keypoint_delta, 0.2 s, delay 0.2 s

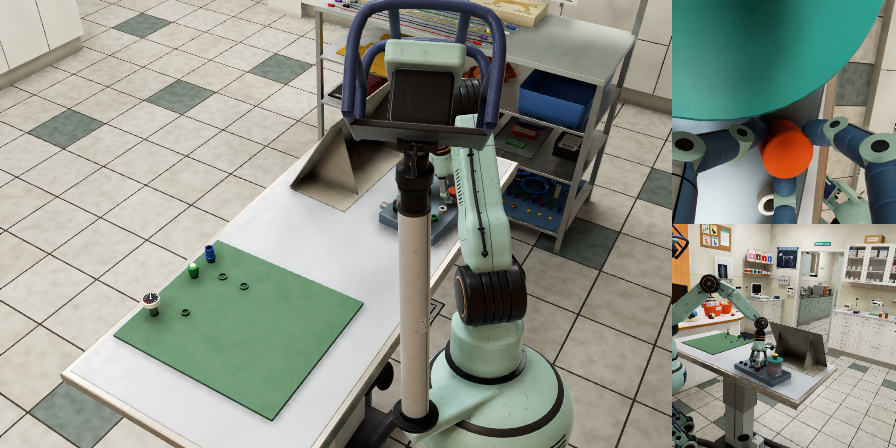R 317 1164 1512, 31 95 2, 52 -15 -84, 31, tips 0 -22 146, 20 13 147, -21 13 146. Base. Camera 1225, 0 64 76, 100 0 0

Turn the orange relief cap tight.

R499499498501499499499501509t500499500i501501500m499501500 B500500500
